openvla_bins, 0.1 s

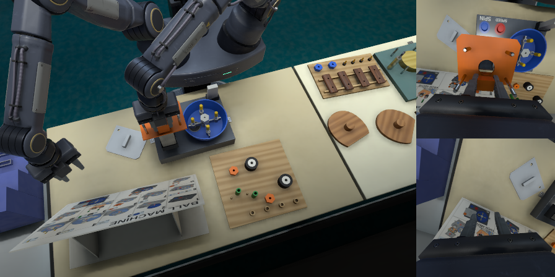R -390 96 760, 1 41 91, 71 -65 29, 41. L -133 -40 775, 1 41 91, 96 -27 12, 33. Base. Camera 913, 0 -41 -91

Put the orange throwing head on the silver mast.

128 128 128 128 128 128 94 128 129 131 128 128 128 0 128 128 128
